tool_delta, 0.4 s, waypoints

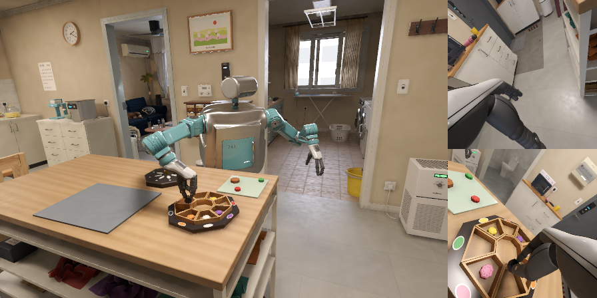R -148 408 814, 0 100 0, 93 0 -36, 2, tips 16 34 125, 16 58 126, 6 45 63. L 490 521 1322, -6 98 18, -28 -19 94, 96, tips 15 12 123, 21 -106 124, 4 -106 125. Base. Camera 1337, -1 28 96, 100 4 0

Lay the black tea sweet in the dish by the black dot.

R484485510501499498498t501509497i501492498m500500500 L500501500501500500500 B500500500
